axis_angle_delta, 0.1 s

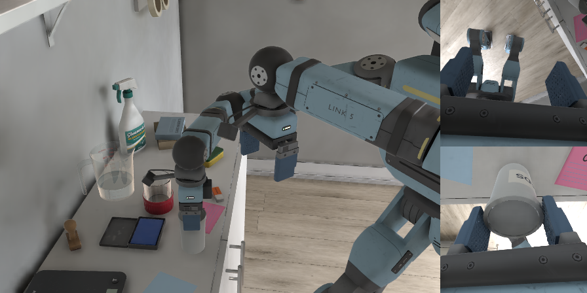R 645 -268 986, 0 0 -100, -50 -87 0, 67. L 585 -74 1226, 0 0 -100, 0 -100 0, 94. Camera 1014 464 1650, -45 -74 -50, -85 52 0

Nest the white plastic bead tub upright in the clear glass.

right position: -0.1 -1.9 4.8; gripper: 6.4
left position: 0.0 0.0 0.0
